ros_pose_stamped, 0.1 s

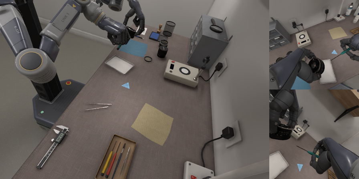R 504 -39 209, 34 1 -94, 93 12 34, 0, tips 18 36 106, 19 54 108, 7 45 63, -10 43 56, -22 42 51. L 496 107 220, -23 -36 -91, -97 0 25, 55, tips 16 -13 125, 24 -83 125, 6 -83 125, -10 -43 55, -22 -42 51. Camera 685 -605 596, -8 65 -75, 94 30 16
right_pose: {position: {x: 0.5037, y: -0.0390, z: 0.2090}, orientation: {x: 0.652, y: 0.739, z: 0.116, w: 0.127}}
right_gripper: {position: 0.0000}
right_thumb: {thumb_x: 0.0181, thumb_y: 0.0363, thumb_z: 0.1061}
right_index: {index_x: 0.0195, index_y: 0.0540, index_z: 0.1083}
right_middle: {middle_x: 0.0065, middle_y: 0.0447, middle_z: 0.0632}
right_ring: {ring_x: -0.0099, ring_y: 0.0432, ring_z: 0.0560}
right_little: {little_x: -0.0222, little_y: 0.0419, little_z: 0.0509}
left_pose: {position: {x: 0.4957, y: 0.1071, z: 0.2198}, orientation: {x: 0.705, y: -0.675, z: 0.041, w: 0.213}}
left_gripper: {position: 0.0548}
left_thumb: {thumb_x: 0.0156, thumb_y: -0.0131, thumb_z: 0.1245}
left_index: {index_x: 0.0239, index_y: -0.0826, index_z: 0.1252}
left_middle: {middle_x: 0.0056, middle_y: -0.0833, middle_z: 0.1246}
left_ring: {ring_x: -0.0100, ring_y: -0.0433, ring_z: 0.0554}
left_little: {little_x: -0.0219, little_y: -0.0418, little_z: 0.0507}

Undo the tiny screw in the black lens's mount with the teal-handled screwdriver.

right_pose: {position: {x: 0.5124, y: -0.0349, z: 0.2389}, orientation: {x: 0.632, y: 0.745, z: 0.117, w: 0.180}}
right_thumb: {thumb_x: 0.0188, thumb_y: 0.0428, thumb_z: 0.1029}
right_index: {index_x: 0.0205, index_y: 0.0462, index_z: 0.1034}
right_middle: {middle_x: 0.0065, middle_y: 0.0447, middle_z: 0.0636}
right_ring: {ring_x: -0.0100, ring_y: 0.0433, ring_z: 0.0559}
right_little: {little_x: -0.0219, little_y: 0.0419, little_z: 0.0508}
left_pose: {position: {x: 0.4956, y: 0.1071, z: 0.2200}, orientation: {x: 0.705, y: -0.675, z: 0.041, w: 0.213}}
left_gripper: {position: 0.0397}
left_thumb: {thumb_x: 0.0195, thumb_y: -0.0560, thumb_z: 0.1115}
left_index: {index_x: 0.0219, index_y: -0.0612, index_z: 0.1214}
left_middle: {middle_x: 0.0058, middle_y: -0.0623, middle_z: 0.1186}
left_ring: {ring_x: -0.0102, ring_y: -0.0436, ring_z: 0.0552}
left_little: {little_x: -0.0215, little_y: -0.0418, little_z: 0.0507}
